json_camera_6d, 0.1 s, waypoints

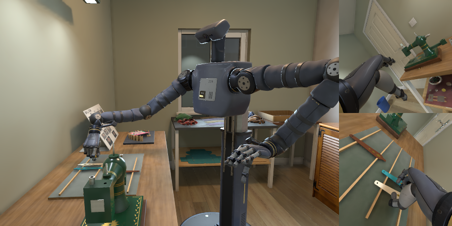R -383 243 1131, 2 99 17, 5 17 -98, 17, tips 17 24 106, 17 70 108, 6 44 74, -10 40 66, -22 39 59. L 225 195 724, -59 75 -28, 58 64 49, 96, tips 15 12 123, 21 -106 124, 4 -106 125, -13 -107 122, -28 -104 102. Base. Camera 459, -1 -99 -16
{"right": {"position": [-0.383, 0.243, 1.131], "rotation": [0.999, -0.024, 0.047, 0.050, 0.170, -0.984], "gripper": 0.017, "thumb": [0.017, 0.024, 0.106], "index": [0.017, 0.070, 0.108], "middle": [0.006, 0.044, 0.074], "ring": [-0.010, 0.040, 0.066], "little": [-0.022, 0.039, 0.059]}, "left": {"position": [0.225, 0.195, 0.724], "rotation": [-0.552, -0.130, 0.824, 0.585, 0.644, 0.494], "gripper": 0.096, "thumb": [0.015, 0.012, 0.123], "index": [0.021, -0.106, 0.124], "middle": [0.004, -0.106, 0.125], "ring": [-0.013, -0.107, 0.122], "little": [-0.028, -0.104, 0.102]}, "base": [0.000, 0.000, 0.000]}

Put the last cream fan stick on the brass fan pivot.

{"right": {"position": [-0.383, 0.249, 1.133], "rotation": [0.998, -0.024, 0.062, 0.065, 0.165, -0.984], "gripper": 0.018, "thumb": [0.017, 0.023, 0.106], "index": [0.017, 0.070, 0.108], "middle": [0.006, 0.044, 0.075], "ring": [-0.010, 0.040, 0.066], "little": [-0.021, 0.039, 0.059]}, "left": {"position": [0.225, 0.194, 0.724], "rotation": [-0.552, -0.129, 0.824, 0.585, 0.644, 0.493], "gripper": 0.096, "thumb": [0.015, 0.012, 0.123], "index": [0.021, -0.106, 0.124], "middle": [0.004, -0.106, 0.125], "ring": [-0.013, -0.107, 0.122], "little": [-0.028, -0.104, 0.102]}, "base": [0.000, 0.000, 0.000]}
